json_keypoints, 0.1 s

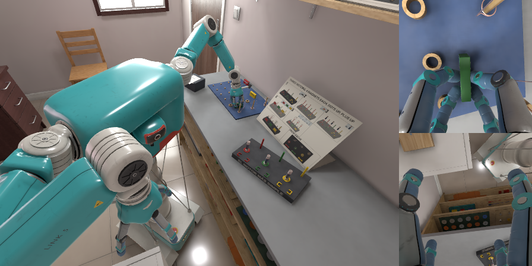R 339 -247 324, 0 0 -100, 0 100 0, 126, tips 0 -73 123, 72 0 123, 0 72 123, -72 0 123. L 202 660 36, 24 4 -97, 97 -5 24, 16, tips 0 15 123, 16 0 122, 0 -15 123, -15 0 123. Base. Camera 516 -326 745, -37 61 -70, 85 53 2
{"right": {"points": [338.8, -247.1, 443.8, 338.5, -320.1, 323.8, 338.6, -174.0, 323.8], "thumb": [0.0, -72.6, 123.2], "index": [72.4, 0.0, 123.3], "middle": [0.0, 72.4, 123.3], "ring": [-72.4, 0.0, 123.3]}, "left": {"points": [173.4, 655.1, 152.6, 219.6, 659.0, 40.4, 184.3, 660.9, 31.8], "thumb": [0.0, 14.6, 122.7], "index": [16.0, 0.0, 122.3], "middle": [0.0, -15.2, 122.6], "ring": [-14.8, 0.0, 122.8]}, "base": [0.0, 0.0, 0.000]}

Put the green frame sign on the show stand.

{"right": {"points": [339.0, -247.1, 443.8, 338.5, -320.1, 323.8, 338.6, -174.0, 323.8], "index": [72.3, 0.0, 123.3]}, "left": {"points": [173.5, 655.1, 152.6, 212.5, 659.4, 38.7, 191.7, 660.5, 33.6], "thumb": [0.0, 10.3, 120.6], "index": [9.9, 0.0, 120.1], "middle": [0.0, -7.3, 119.1], "ring": [-7.1, 0.0, 119.0]}, "base": [-0.2, 0.0, 0.000]}
